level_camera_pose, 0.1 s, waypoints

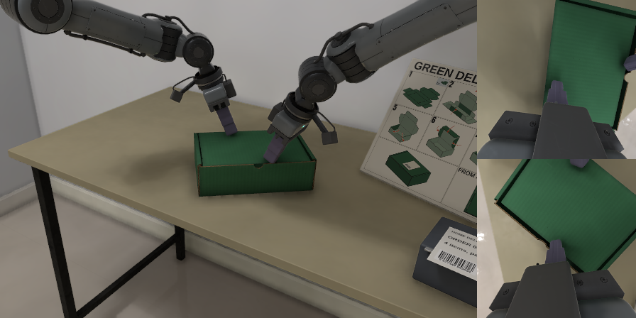R 81 429 866, -35 91 24, 54 -1 84, 0. L -12 425 1002, 37 93 1, 10 -2 -100, 0. Base. Camera 522, 1 45 89, 100 -2 0
R520607466465591524554499584000 L497606500537593501510498400000 B500500500

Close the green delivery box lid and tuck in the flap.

R520608465464591522553501585000 L497607501537593502510498401001
